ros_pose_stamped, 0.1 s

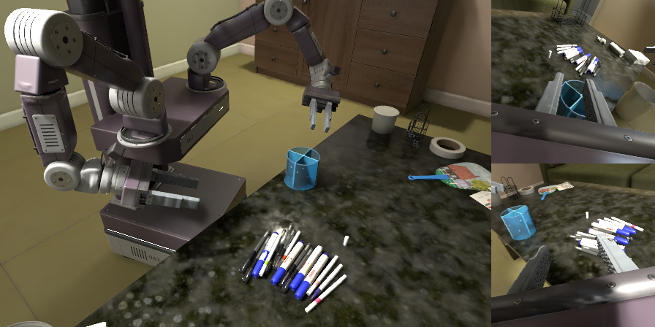R 286 -338 155, 84 44 -31, 49 -87 8, 68. L 496 63 165, 19 -93 -31, -95 -25 17, 30. Camera 601 -834 633, -29 77 -57, 93 36 0
right_pose: {position: {x: 0.2856, y: -0.3375, z: 0.1549}, orientation: {x: -0.778, y: -0.226, z: -0.574, w: 0.117}}
right_gripper: {position: 0.0680}
left_pose: {position: {x: 0.4957, y: 0.0628, z: 0.1650}, orientation: {x: 0.671, y: -0.454, z: 0.419, w: 0.409}}
left_gripper: {position: 0.0304}

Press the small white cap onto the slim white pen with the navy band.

right_pose: {position: {x: 0.3269, y: -0.3250, z: 0.1444}, orientation: {x: -0.802, y: -0.269, z: -0.515, w: 0.137}}
right_gripper: {position: 0.0630}
left_pose: {position: {x: 0.5170, y: 0.0154, z: 0.1534}, orientation: {x: 0.708, y: -0.457, z: 0.403, w: 0.358}}
left_gripper: {position: 0.0249}
